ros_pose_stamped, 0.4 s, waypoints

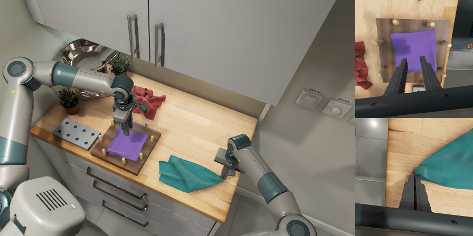R 590 -346 24, 0 2 -100, 0 100 2, 2. L 546 101 148, 0 0 -100, -98 -18 0, 30. Base. Camera 17 -306 1092, 57 20 -79, 41 -91 6
right_pose: {position: {x: 0.5905, y: -0.3463, z: 0.0238}, orientation: {x: 0.000, y: -1.000, z: -0.008, w: 0.001}}
right_gripper: {position: 0.0020}
left_pose: {position: {x: 0.5460, y: 0.1012, z: 0.1484}, orientation: {x: -0.768, y: 0.640, z: 0.001, w: 0.002}}
left_gripper: {position: 0.0302}
base: {forward: 0.0000, left: 0.0000, turn_left: 0.000}

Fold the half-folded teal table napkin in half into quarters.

right_pose: {position: {x: 0.5904, y: -0.3479, z: 0.0233}, orientation: {x: 0.000, y: -1.000, z: -0.003, w: 0.001}}
right_gripper: {position: 0.0040}
left_pose: {position: {x: 0.5457, y: 0.1001, z: 0.1487}, orientation: {x: -0.768, y: 0.640, z: 0.001, w: 0.001}}
base: {forward: 0.0000, left: 0.0002, turn_left: 0.000}
